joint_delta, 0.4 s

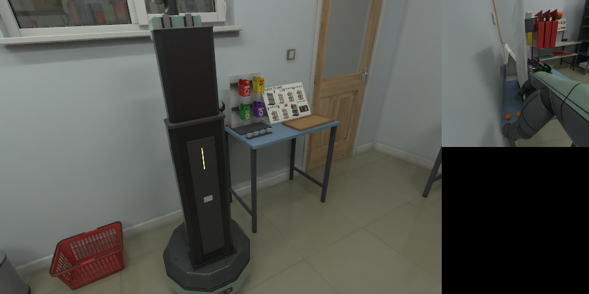R joints 28 1 123 -37 -79 91, 497 -351 163, 61 -31 -73, -38 -92 7, 42, tips 20 13 149, 20 96 150, 8 53 89, -14 49 80. Torso joints 642. Base. Camera -1048 239 622, 85 -32 -43, -39 -92 -8

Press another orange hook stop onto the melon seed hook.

R530539468543490179479t500516500i500488500m500500500r500500500 B500500500
